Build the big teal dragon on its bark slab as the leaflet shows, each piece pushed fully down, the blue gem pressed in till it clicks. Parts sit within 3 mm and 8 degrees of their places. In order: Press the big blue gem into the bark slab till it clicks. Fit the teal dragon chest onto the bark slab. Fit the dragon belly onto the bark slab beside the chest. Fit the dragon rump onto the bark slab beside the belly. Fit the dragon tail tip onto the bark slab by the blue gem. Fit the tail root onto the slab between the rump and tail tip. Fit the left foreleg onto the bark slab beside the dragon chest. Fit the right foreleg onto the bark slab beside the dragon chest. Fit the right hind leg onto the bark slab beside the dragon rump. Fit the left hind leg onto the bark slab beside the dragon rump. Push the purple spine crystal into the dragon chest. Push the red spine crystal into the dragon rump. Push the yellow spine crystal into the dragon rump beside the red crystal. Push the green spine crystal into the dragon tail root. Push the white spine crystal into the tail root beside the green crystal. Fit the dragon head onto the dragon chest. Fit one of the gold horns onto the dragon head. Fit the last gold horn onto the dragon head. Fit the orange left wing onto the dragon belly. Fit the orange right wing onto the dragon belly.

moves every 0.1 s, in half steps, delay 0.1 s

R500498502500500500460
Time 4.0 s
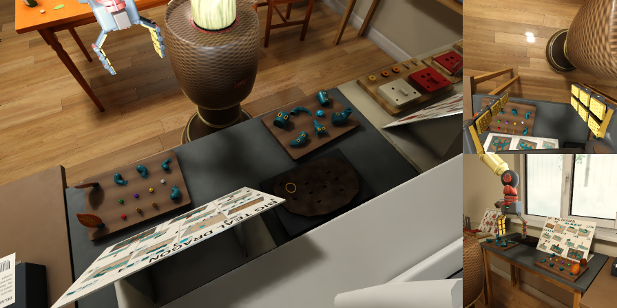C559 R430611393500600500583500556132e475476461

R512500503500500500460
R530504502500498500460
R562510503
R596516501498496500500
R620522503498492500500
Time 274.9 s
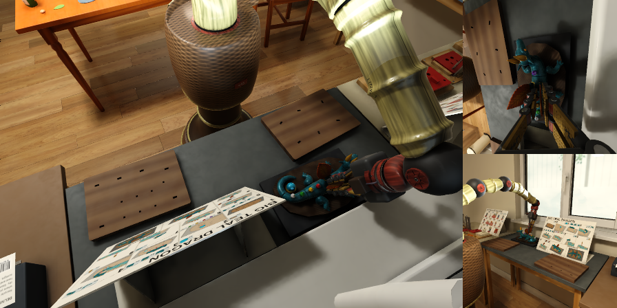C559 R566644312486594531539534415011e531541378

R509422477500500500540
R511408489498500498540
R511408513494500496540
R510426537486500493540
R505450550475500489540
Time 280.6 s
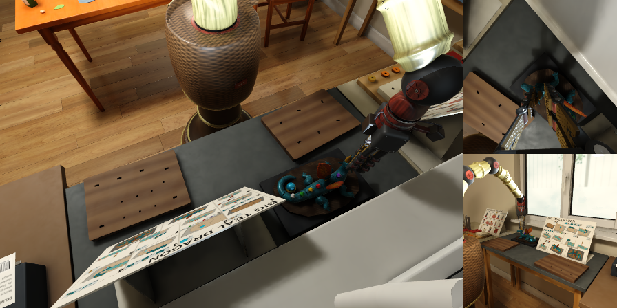C559 R582638326500600500470500405021e532512399

R498468500
R492442496500500500540
R479418489500500500540
R465410478500500500540
R452424469500500500540
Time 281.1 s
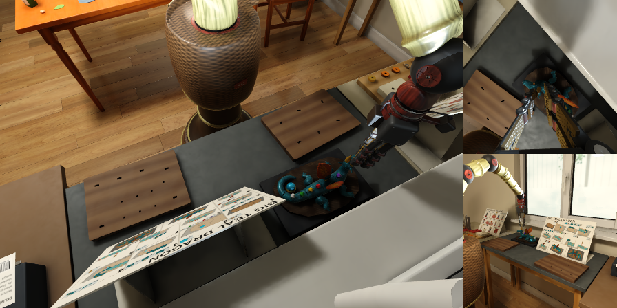C559 R579626324500600499470499405021e527505402

R452448469500500500540
R463470476502500500540
R479484487502500500535
hold
hold
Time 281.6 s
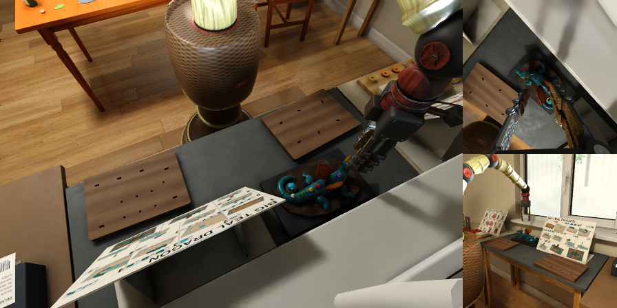C559 R571617318501600500470500405052e523503402

R498494502
hold
hold
R498498502
hold
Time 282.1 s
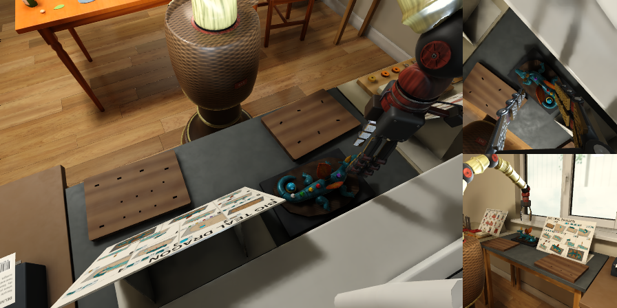C559 R571616318500600500470500405070e523503402

hold
hold
hold
hold
hold
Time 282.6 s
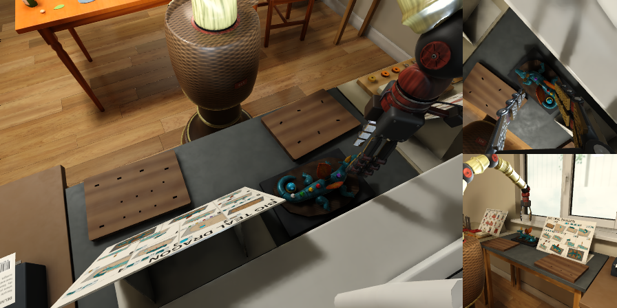C559 R571617319500600500470500405070e523503402

hold
hold
hold
hold
hold
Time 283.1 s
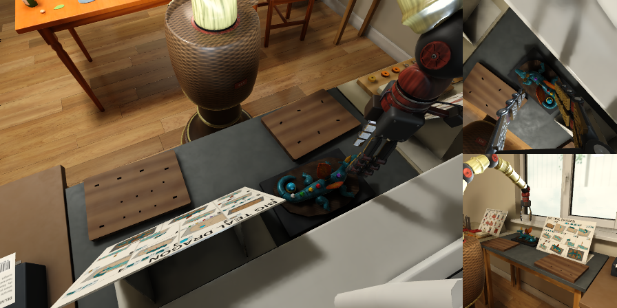C559 R571617318500600500470500405070e523503402

done
